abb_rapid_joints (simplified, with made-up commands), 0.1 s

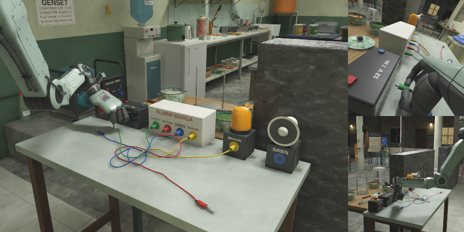R joints -34 24 69 -40 -102 127, 617 174 36, 31 -2 -95, -6 -100 0, 0, tips 23 42 128, 25 67 130, 8 54 75, -14 52 66. Torso joints 702. Base. Camera -248 -730 524, 76 54 -35, 58 -82 0
MoveAbsJ [-33.7,24.4,69.4,-40.4,-102.3,127.3], v10, fine, tool0;
g_MoveTo 0.0;
Set_thumb [23.2,41.7,128.3];
Set_index [25.2,67.3,130.3];
Set_middle [8.3,54.0,74.9];
Set_ring [-14.1,52.4,66.2];
Set_torso [702.0];
Set_base [0.0,0.0,0.0];

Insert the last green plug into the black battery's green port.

MoveAbsJ [-33.2,25.0,68.5,-40.4,-100.9,127.1], v50, fine, tool0;
g_MoveTo 0.2;
Set_thumb [25.2,54.8,121.4];
Set_index [27.1,55.8,124.5];
Set_middle [8.3,54.0,75.0];
Set_ring [-13.6,52.5,66.1];
